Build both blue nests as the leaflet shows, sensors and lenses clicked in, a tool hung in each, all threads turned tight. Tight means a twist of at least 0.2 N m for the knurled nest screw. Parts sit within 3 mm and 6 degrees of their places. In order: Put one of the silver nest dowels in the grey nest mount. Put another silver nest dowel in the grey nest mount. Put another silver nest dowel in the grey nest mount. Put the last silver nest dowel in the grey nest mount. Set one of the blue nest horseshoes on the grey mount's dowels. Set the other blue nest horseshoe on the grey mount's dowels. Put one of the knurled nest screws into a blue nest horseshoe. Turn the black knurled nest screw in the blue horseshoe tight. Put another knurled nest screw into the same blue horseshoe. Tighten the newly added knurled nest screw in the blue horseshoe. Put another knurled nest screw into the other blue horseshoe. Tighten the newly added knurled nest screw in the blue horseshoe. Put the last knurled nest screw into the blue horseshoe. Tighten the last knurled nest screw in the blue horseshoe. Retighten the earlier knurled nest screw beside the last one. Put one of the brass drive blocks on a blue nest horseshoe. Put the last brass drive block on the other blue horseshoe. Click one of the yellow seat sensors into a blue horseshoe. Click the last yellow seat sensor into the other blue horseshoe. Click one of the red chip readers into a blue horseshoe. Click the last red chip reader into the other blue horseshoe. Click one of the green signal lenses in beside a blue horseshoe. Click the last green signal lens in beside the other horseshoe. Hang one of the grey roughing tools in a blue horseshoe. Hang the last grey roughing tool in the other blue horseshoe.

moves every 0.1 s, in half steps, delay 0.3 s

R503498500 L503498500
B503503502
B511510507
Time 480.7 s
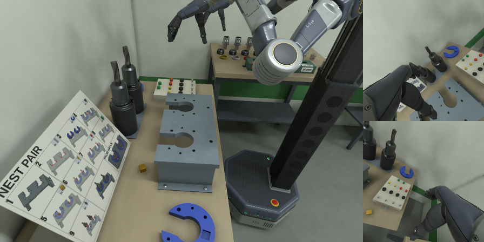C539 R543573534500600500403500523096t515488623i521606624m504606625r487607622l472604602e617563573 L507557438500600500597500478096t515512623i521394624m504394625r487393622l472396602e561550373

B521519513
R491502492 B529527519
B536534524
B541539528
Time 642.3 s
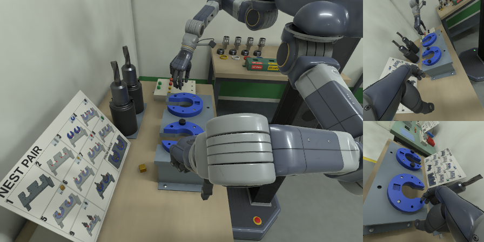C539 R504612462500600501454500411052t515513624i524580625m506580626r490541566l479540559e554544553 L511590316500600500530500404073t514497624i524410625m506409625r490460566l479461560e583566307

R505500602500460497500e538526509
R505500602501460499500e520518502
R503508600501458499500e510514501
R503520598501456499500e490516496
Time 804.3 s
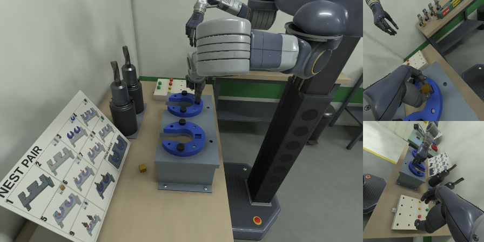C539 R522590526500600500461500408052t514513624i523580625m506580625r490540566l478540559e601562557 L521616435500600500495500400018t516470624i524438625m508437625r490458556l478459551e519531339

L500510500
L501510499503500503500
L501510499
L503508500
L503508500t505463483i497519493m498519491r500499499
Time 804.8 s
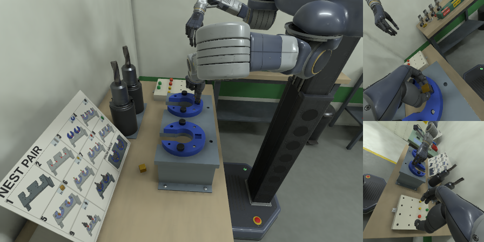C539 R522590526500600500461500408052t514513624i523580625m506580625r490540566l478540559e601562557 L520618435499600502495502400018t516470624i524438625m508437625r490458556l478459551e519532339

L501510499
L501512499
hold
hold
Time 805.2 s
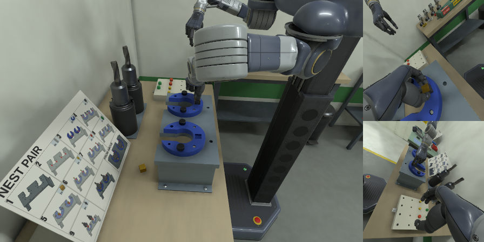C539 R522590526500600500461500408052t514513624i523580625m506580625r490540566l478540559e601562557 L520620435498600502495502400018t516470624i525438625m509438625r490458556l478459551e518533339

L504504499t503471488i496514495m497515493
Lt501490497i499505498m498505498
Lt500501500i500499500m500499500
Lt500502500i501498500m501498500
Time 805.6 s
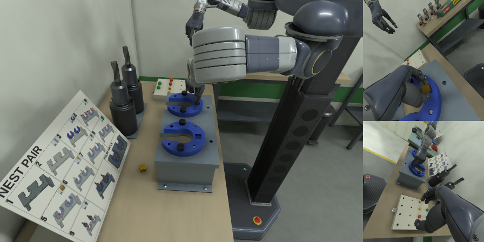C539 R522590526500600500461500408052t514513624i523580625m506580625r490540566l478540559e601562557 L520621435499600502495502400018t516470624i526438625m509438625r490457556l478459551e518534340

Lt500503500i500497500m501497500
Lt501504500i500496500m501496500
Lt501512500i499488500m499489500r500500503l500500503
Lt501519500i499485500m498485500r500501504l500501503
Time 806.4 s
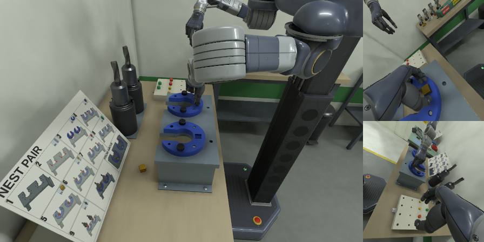C539 R522590526500600500461500408052t514513624i523580625m506580625r490540566l478540559e601562557 L521621436499600502495502400050t516486624i525421625m508421625r490459560l478460554e518534340

Lt499502501i499501500m499501500r500501503l501501503
Lt500489500i499504499m499505499r500501501l501501501
L500500494t501480499i499508499m500508498r500500498l501500498
L499492496t501473497i499511499m500510498
L501480499t500500501i501496501m500496501r500500502l500500501e507492490
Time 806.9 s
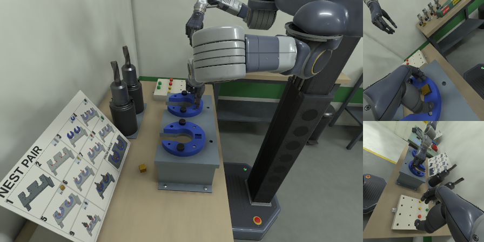C539 R522590526500600500461500408052t514513624i523580625m506580625r490540566l478540559e601562557 L521621436499600502495502400058t515493624i524420625m506420625r490459565l478461559e518534340

L503458497t499510501r500500502l500500502e513480490
L504446499r500500502e515476487
L503454500r500500501l500500501e511482491
L501470499e507492496
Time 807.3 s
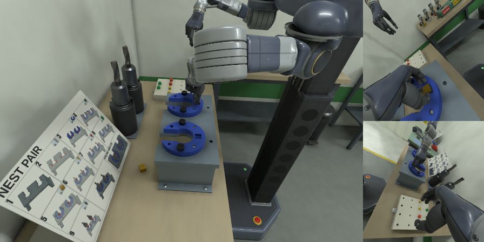C539 R522590526500600500461500408052t514513624i523580625m506580625r490540566l478540559e601562557 L520619435499600502495502400030t516473623i523428625m506428624r490459563l479461557e518533339

L501484499e504498496
Le501502499
hold
L503500497
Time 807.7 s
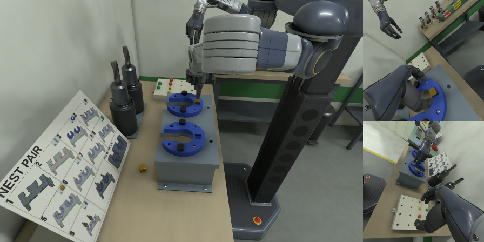C539 R522590526500600500461500408052t514513624i523580625m506580625r490540566l478540559e601562557 L520609435498600502495502400051t515486624i524420626m506420625r490459566l478461560e521528337

hold
Lt500503501i499496501m500504498
Lt500511501i497488501m499521488
Lt500519500i495482500m499533469
Lt500521498i494481498m500530460
Lt500516498i494486497m501516466
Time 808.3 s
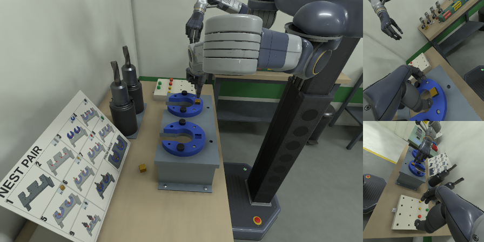C539 R522590526500600500461500408052t514513624i523580625m506580625r490540566l478540559e601562557 L520609435499600502495502400053t515488625i523417626m506423624r490459566l478461560e522528337

hold
Lm501502493
L501500499500502500500m500500495
L501498499t500492501i500504501m500499496
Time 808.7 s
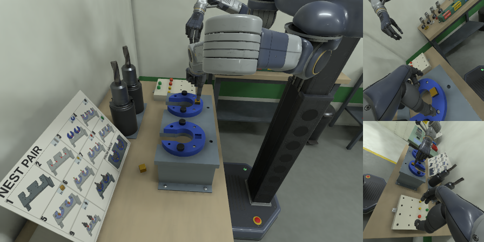C539 R522590526500600500461500408052t514513624i523580625m506580625r490540566l478540559e601562557 L520609435499600502495502400068t515509624i517397625m506456585r490459566l478461560e522528337

L501486499t500484502i500511502
L500474494500498500500t500485501i500512501
L488468480500496497500t500488500i500513500e519494477
L471466464500494497500t500490500i500511500e529520458
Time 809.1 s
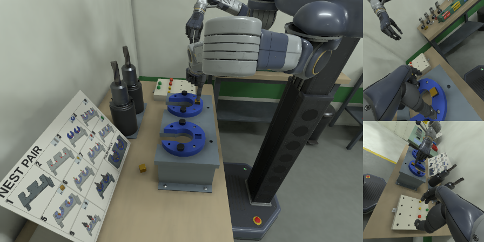C539 R522590526500600500461500408052t514513624i523580625m506580625r490540566l478540559e601562557 L520609435499600502494502400069t515511623i515395624m506457575r490459566l478461560e521529336

L452478443501492496500t500494500i500511500e539548443
L439492428500490494500t500494500i500506500e543550444
L434498422498488493500i500505500e540538455
L434500422498490493500t500491499i500508499m500500499r500500499l501500499e533528468
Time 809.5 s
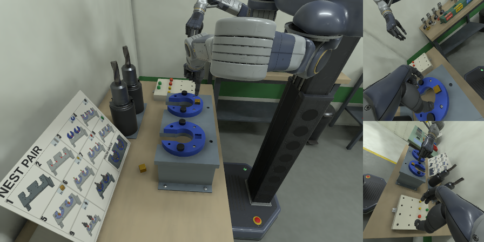C539 R522590526500600499461500408052t514513624i523580625m506580625r490540566l478540559e601562557 L516602430500600502498502400041t515491625i515414625m506457574r490459566l478461560e528532327

L435500423500490494500t500499500i500501500m500499500r500501500l501500500e528524477
L435500423499490496500t500494499i500507499m500500499l500500499e522518483
Re500494500 L435500423499490496500t500503500i500497500m500500501r500500501l500500501e514518488
L434500425500490494500e507518493
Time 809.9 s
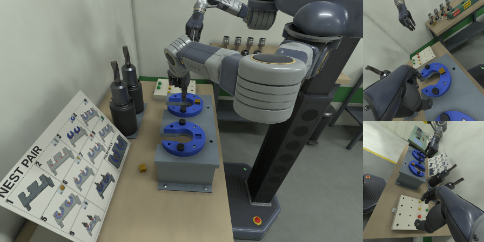C539 R522590526500600500461500408052t514513624i523580625m506580625r490540566l478540559e601562557 L501601413505600502506502400030t515484624i515423625m506456574r490459565l479461559e537540319

L435508423500488494500e503514497
L436518425500488494500e494518503
L438528429498488493500e489524506
L442544433498486493500e483532512
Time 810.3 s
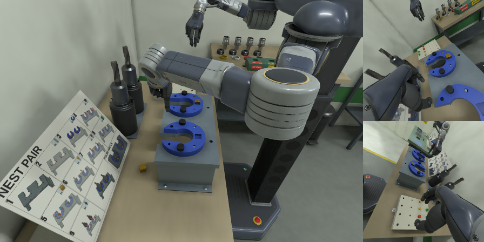C539 R522590526500600500461500408052t514513624i523580625m506580625r490540566l478540559e601561557 L488601398509600503513502401031t515485624i515422625m506456574r490460566l479461560e539543317

L451562441501486493500e480538514
L460574453501486493500
L471586464500486494500
L480592475500488494500e486552520
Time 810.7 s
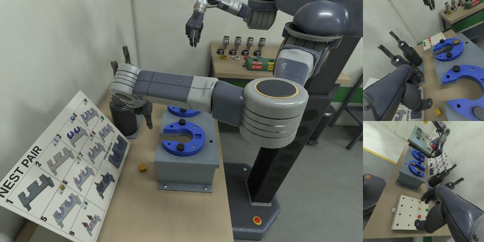C539 R522590526500600500461500408052t514513624i523580625m506580625r490540566l478540559e601562557 L473610380514599505525501403033t515486624i515420625m506456575r490460566l479461560e536551319

L488596486500488494500e486552523
L496598493501488496500e492552523
L500592497500490497500e495550523
L503580500500492497500e493546524
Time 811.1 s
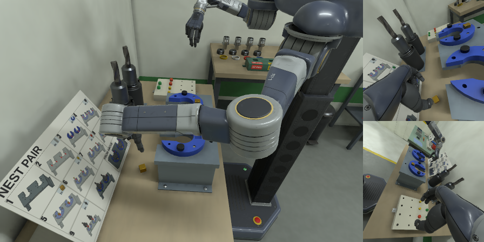C539 R522590526500600500461500408052t514513624i523580625m506580625r490540566l478540559e601562557 L466630373520598508534500406033t515486624i515420625m506456575r490460566l479461560e533563323

L503556500e496532518
L501534499500498500500e495520514
L501516499
hold
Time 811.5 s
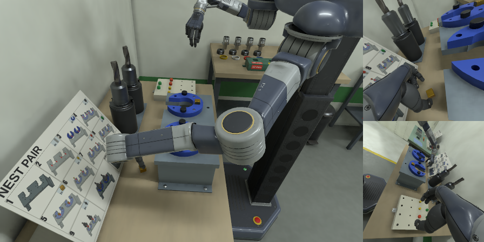C539 R522590526500600500461500408052t514513624i523580625m506580625r490540566l478540559e601562557 L466649373522597510541500409033t515486624i515420625m506456575r490460566l479461560e532572328

hold
hold
hold
hold
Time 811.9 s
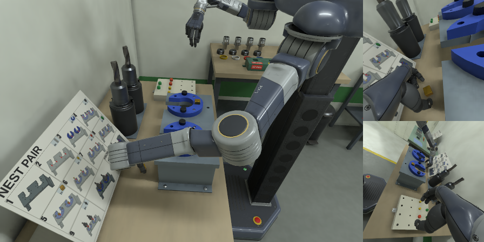C539 R522590526500600500461500408052t514513624i523580625m506580625r490540566l478540559e601562557 L466652373522597510541500409033t515486624i515420625m506456575r490460566l479461560e532574329

hold
L500508500t500494500i500505500
L500516500500502500500
L501520501
L503520500t500496500i500504500
L503512500t500497500i500504500
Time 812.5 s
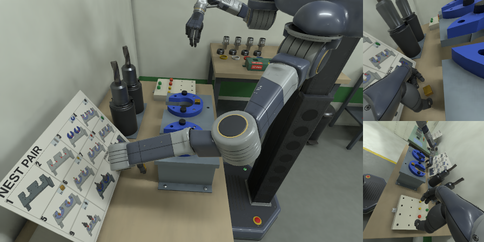C539 R522590526500600500461500408052t514513624i523580625m506580625r490540566l478540559e601562557 L466654373522597510540500409028t515483624i515424625m506456575r490460566l479461560e531575330

Lt500497500
Lt500497500i500503500
Lt500497500i500503500
Lt500496500
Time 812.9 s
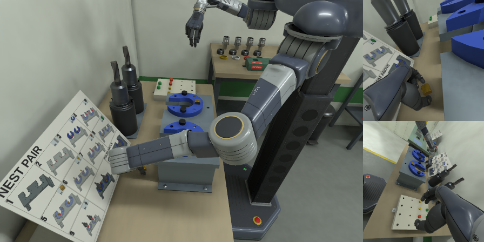C539 R522590526500600500461500408052t514513624i523580625m506580625r490540566l478540559e601562557 L466657373523597510540500408022t515479624i516428625m506456575r490460566l479461560e531576331

Lt500496500i500503500
Lt500496500i500503500
Lt499496500i499503500
Lt499496500i499503500
Lt500496500i500503500
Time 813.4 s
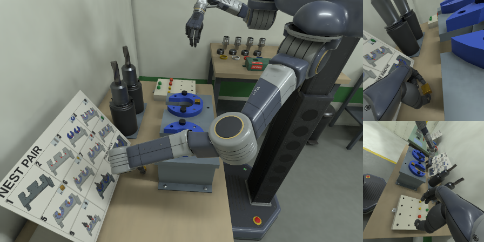C539 R522590526500600500461500408052t514513624i523580625m506580625r490540566l478540559e601562557 L466657373522597510540500408015t515474624i516432625m506456575r490460566l479461560e531576331

Lt500496500i500504500
Lt501500500i500499500
Lt502487496i502513496m500500498r500500498l500500498
Lt503473489i504526489m500500497r500500497
Lt504463482i506536482m500500497l501500497
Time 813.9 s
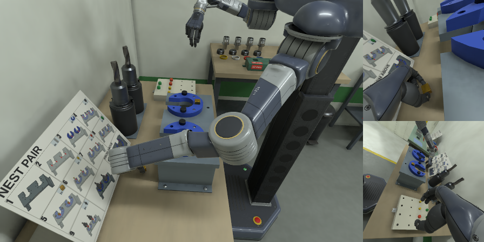C539 R522590526500600500461500408052t514513624i523580625m506580625r490540566l478540559e601562557 L466657373522597510540500408010t515470625i515434625m506456575r490460566l479461560e531576331

Li507534483m500500497r500500497l501499497
L503490500t504465483i507535483m500500497r500500497
L501478499m500500497r500500497l500500498
L501454499500502500500m500500497r500500497l500500498
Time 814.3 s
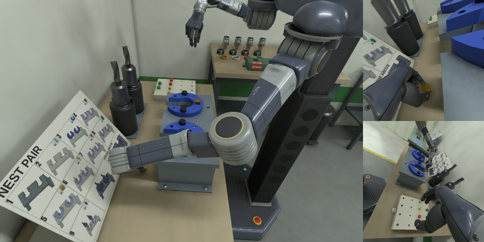C539 R522590526500600500461500408052t514513624i523580625m506580625r490540566l478540559e601562557 L466657373522597510540500408007t515468624i515435625m506456572r490460564l479461557e531576331

L503426500500506500500e498458479
L506406500501512501500m500500497r500499497l500499498e498444476
L513398501500514500500e502444477
L526396505500516500500m500500497r500499498l500499498e507444476
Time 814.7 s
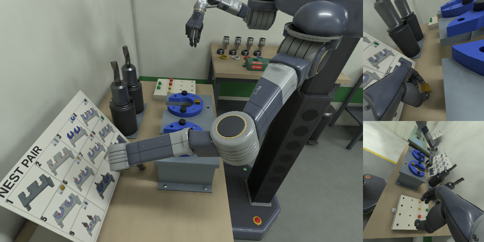C539 R522590526500600500461500408052t514513624i523580625m506580625r490540566l478540559e601562557 L466650373523597509539500408007t515467624i515435625m506456568r490460560l479460555e532571328

L540398508501520499500e512444476
L557410510501520499500m500499497r500499498l500499498e525450471
L574428513500520500500e538458467
L591450515501522499500e546472467
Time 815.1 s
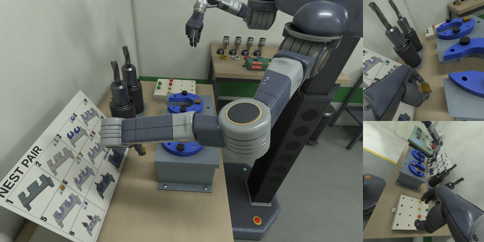C539 R522590526500600500461500408052t514513624i523580625m506580625r490540566l478540559e601562557 L470628374523597506528500404007t515467624i515435625m506456565r490459558l478459552e534558322

L601470517501520499500e550482468
L605488518501518499500e555490469
L608496518501516499500e553492474
L605500518501516499500e553498476
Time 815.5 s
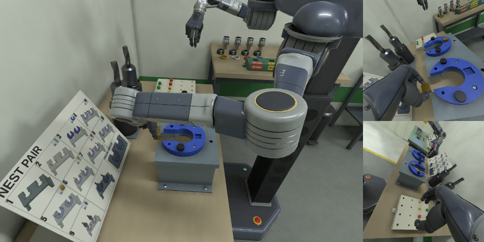C539 R522590526500600500461500408052t514513624i523580625m506580625r490540566l478540559e601562557 L487613377523597503512500401007t515467624i515435625m506455563r490458556l478458551e544551314

L598502517500514500500e544496484
L574508513501510499500
L538518506501506499500
L513520501
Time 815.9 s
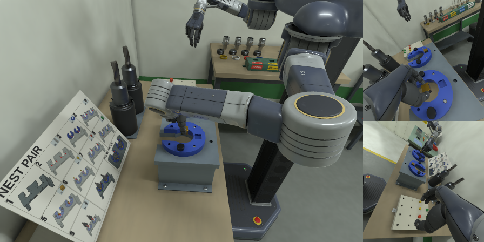C539 R522590526500600500461500408052t514513624i523580625m506580625r490540566l478540559e601562557 L508613380524597500501500400007t515467624i515435625m506455563r490458556l478458551e554550310

L503510500499502499500
hold
hold
hold
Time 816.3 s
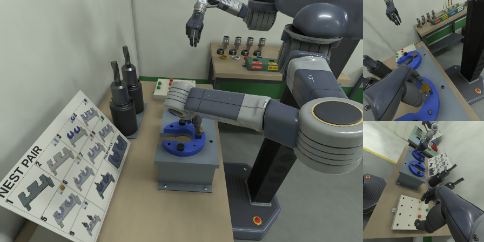C539 R522590526500600500461500408052t514513624i523580625m506580625r490540566l478540559e601562557 L518616382524597499496500400007t515467624i515435625m506455563r490458556l478458551e558551308

hold
hold
hold
L501506499
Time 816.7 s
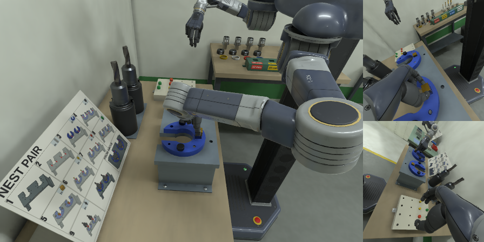C539 R522590526500600500461500408052t514513624i523580625m506580625r490540566l478540559e601562557 L518616382524597499495500400007t515467624i515435625m506455563r490458556l478458551e558551308

L501512499
L501514499
L501512499
L503512500
